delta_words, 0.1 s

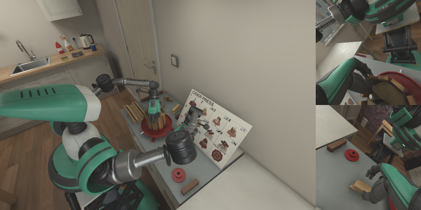R 66 756 516, 0 100 -1, -84 0 -54, 44, tips 15 18 124, 24 76 125, 6 76 125, -10 40 66, -21 38 59. L -106 659 648, -1 100 2, 12 -1 99, 6, tips 14 -36 124, 23 -57 125, 5 -56 125, -10 -43 56, -22 -42 51. Base. Camera 831, -7 64 76, 99 11 0

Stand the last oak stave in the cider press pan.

R right 0t500500500i500500500m500500500r500500499l500500500 L down 6 away 1 tipaway 0 close 6t502481493i498508497m500510495r500500500l500500500 B500500500
